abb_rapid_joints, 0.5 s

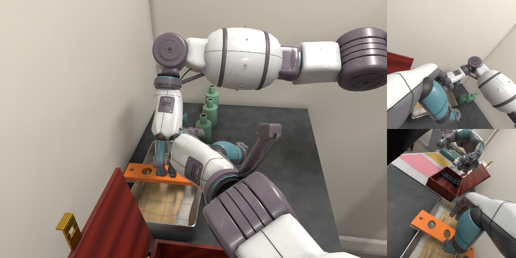R joints 71 12 -35 48 71 -89 -80, 840 -73 115, 3 -1 -100, -14 99 -2, 69, tips 21 14 153, 30 102 155, 6 103 155. L joints 58 47 -56 104 83 -25 51, 706 20 254, -9 -91 -41, -99 11 0, 61, tips 21 -17 153, 30 -99 155, 6 -99 155. Torso joints 539. Base. Camera 590 493 622, 27 -78 -57, -95 -30 -3
T_ROB_R: MoveAbsJ [70.5,11.8,-35.0,48.4,70.6,-89.0,-80.1], vmax, fine, tool0;
T_ROB_R: g_MoveTo 68.5;
T_ROB_R: Set_thumb [21.0,13.5,153.2];
T_ROB_R: Set_index [30.2,102.3,154.9];
T_ROB_R: Set_middle [5.7,102.6,154.8];
T_ROB_L: MoveAbsJ [57.6,46.9,-56.2,103.5,83.3,-25.0,50.5], vmax, fine, tool0;
T_ROB_L: g_MoveTo 61.2;
T_ROB_L: Set_thumb [21.0,-17.4,153.3];
T_ROB_L: Set_index [30.1,-98.8,154.7];
T_ROB_L: Set_middle [5.7,-99.2,154.6];
Set_torso [539.0];
Set_base [0.0,0.0,0.0];

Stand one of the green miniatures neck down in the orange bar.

T_ROB_R: MoveAbsJ [65.1,18.3,-33.1,66.2,63.4,-83.6,-58.8], vmax, fine, tool0;
T_ROB_R: g_MoveTo 66.0;
T_ROB_R: Set_thumb [21.0,14.9,153.2];
T_ROB_R: Set_index [30.2,100.8,154.9];
T_ROB_R: Set_middle [5.7,101.5,154.8];
T_ROB_L: g_MoveTo 61.5;
T_ROB_L: Set_thumb [21.1,-17.1,153.3];
T_ROB_L: Set_index [30.1,-99.1,154.7];
Set_base [-0.1,0.0,0.0];
